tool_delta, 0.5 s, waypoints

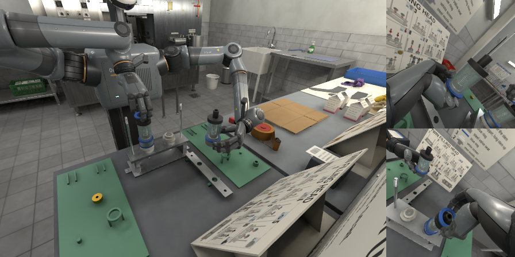R -166 289 534, 0 100 0, 56 -1 -83, 49, tips 17 12 123, 26 78 125, 6 77 125, -13 41 59. L 90 371 500, -97 21 -15, -16 -1 99, 46, tips 16 -14 123, 26 -77 124, 6 -76 124, -14 -43 56. Base. Camera 527, 2 55 84, 100 -4 0

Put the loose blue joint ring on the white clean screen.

R560497466500500500485t500507500i500496499m500497499r500500500 L501500500500500500485t505481498i499511498m499509498r500501501
